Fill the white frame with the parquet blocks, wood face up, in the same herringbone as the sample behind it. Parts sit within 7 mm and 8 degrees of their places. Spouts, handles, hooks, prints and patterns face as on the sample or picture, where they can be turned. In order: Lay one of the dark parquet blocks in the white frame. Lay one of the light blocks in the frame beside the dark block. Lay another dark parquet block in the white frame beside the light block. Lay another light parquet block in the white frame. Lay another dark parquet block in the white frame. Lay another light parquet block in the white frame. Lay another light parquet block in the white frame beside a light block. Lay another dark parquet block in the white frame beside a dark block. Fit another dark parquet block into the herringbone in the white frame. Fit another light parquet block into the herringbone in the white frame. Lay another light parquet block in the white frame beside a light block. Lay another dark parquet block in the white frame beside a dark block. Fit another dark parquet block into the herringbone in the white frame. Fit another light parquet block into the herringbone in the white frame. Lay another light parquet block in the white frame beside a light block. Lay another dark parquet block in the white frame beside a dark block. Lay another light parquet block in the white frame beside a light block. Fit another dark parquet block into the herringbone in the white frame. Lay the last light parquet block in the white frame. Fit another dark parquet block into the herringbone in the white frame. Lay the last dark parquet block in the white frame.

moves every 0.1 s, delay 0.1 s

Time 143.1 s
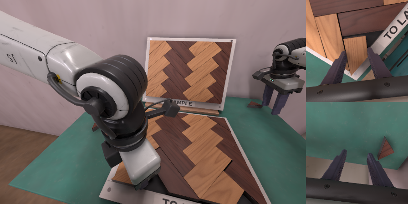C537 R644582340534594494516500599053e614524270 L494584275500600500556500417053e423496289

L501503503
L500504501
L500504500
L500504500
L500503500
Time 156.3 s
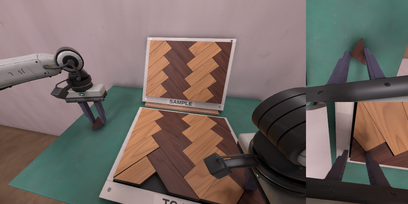C537 R565584260534594494518500598045e614500255 L443589327500600500400500492036e385528279

R510480502 L501480499500499500500
R520480505e518503476 L506481495500496500500
R529482508e523509472 L513484489500493500500e504489501
R535484509e525515472 L524489479500486500500
R537487510 L534493469500480500500
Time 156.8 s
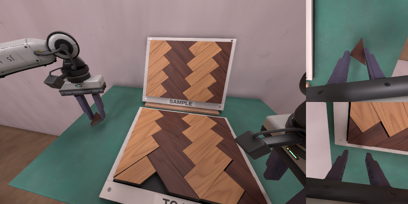C537 R576574263533594493519500598045e622502244 L447579323500600501402500483036e387524279

R535489509e518516475 L540496463499477500500
R532492508e512509476 L543496461499474499500
R523496507e508506484 L544496460499473499500
R514499504 L544498459499473499500
R507500502 L545500460499473499500
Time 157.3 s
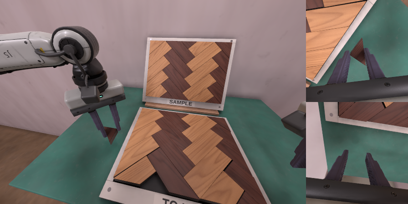C537 R592570267533594493519500598045e632510231 L470577302499600501420500440036e396516285

L545501460500473499500e539475513
L545503459500473499500e544473511
L544504460499474499500e547475508
L543505462499475499500
L539505466499477499500
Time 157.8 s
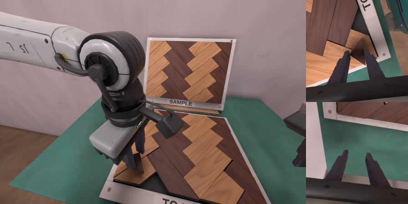C537 R593570268534594493519500598045e633511231 L494578280499600501460500408036e419502292

L528504475499483498500
L518502485500490498500
L508501493500495499500
L503500499
hold
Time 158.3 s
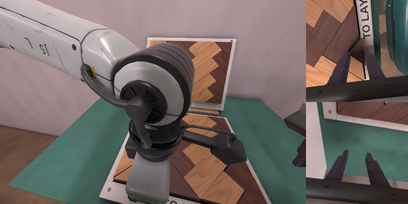C537 R593570268534594494519500598045e632511231 L505580270500600500482500402036e435496292

hold
L500503501
L500507502
L500509501
L501510501
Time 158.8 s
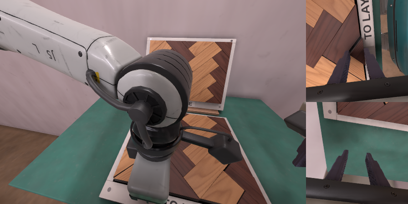C537 R593570268534594494519500598045e633511230 L505582271500600500482500402036e436496292

L501506503
L501502505
L501502505
L500504502
L500505500
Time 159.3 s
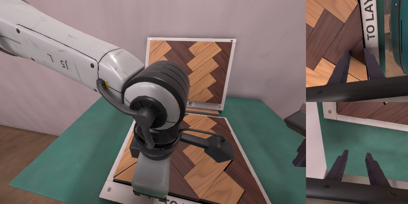C537 R593570268534594494519500598045e633511230 L506585272500600500482500402036e436498293

L500505499
L500503498
L500502498500500500510
L500501499500501500509
hold
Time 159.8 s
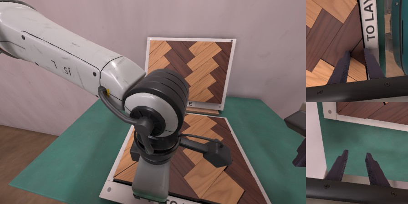C537 R593570268534594494519500598045e633511231 L506587272500600500481500402036e437499294

hold
hold
hold
L500499500
L500495500
L499490500e495494496
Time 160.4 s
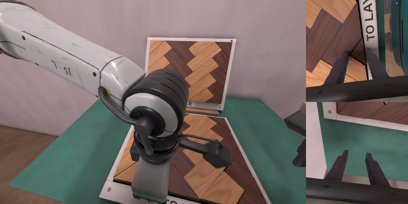C537 R593570268534594494519500598045e633511230 L506587272500600500481500402045e437499294

L493484501e488493494
L486480503e479495493
L473480505e465499492
L461482507e453502488
L453485509
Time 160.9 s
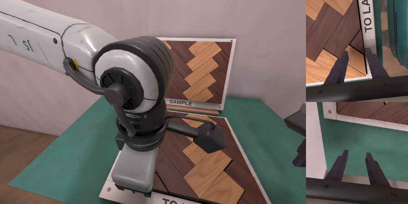C537 R593570268534594494519500598045e632511230 L499578273500600500481500402045e427497290

L450487509
L452488509
L457491508
L469496506
L481500504e483507489
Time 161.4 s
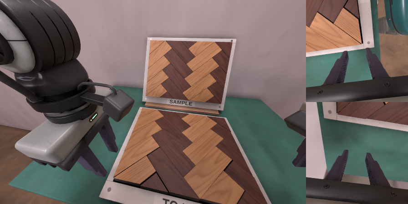C537 R593570268534594494519500598045e633511230 L473571278501600500481501402045e398505280

L491502502
hold
hold
hold
hold
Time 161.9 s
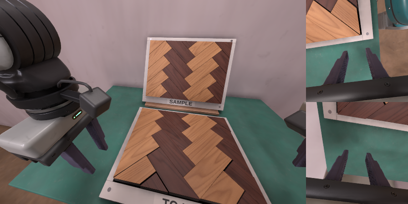C537 R593570268534594494519500598045e633511230 L468571279500600500481500402045e393507277

hold
hold
hold
hold
hold
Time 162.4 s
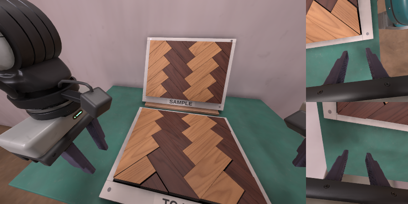C537 R593570268534594494519500598045e633511230 L468571279500600500481500402045e393507277

hold
hold
hold
hold
hold
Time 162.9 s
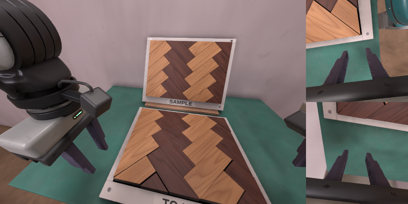C537 R593570268534594494519500598045e633511230 L468571279500600500481500402045e393507277

done
